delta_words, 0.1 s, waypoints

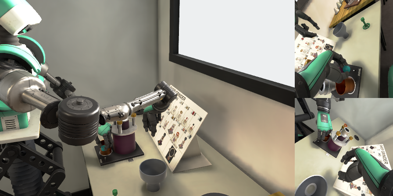R 3 449 824, 0 100 0, -37 0 93, 30, tips 15 24 124, 24 69 125, 6 70 125, -10 40 66, -22 39 59. L -212 563 897, 7 99 12, -90 1 44, 16, tips 15 -30 124, 24 -62 125, 6 -60 126, -10 -43 56, -22 -42 51. Base. Camera 651, -1 35 94, 100 2 0

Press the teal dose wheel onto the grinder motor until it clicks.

R right 0 ccw 1 close 1t500500500i500500500m500500500r500500499l500500500 L left 1 down 32 near 1 tipaway 0 close 14t501487496i498508497m499507497r500501500l500500500 B500500500
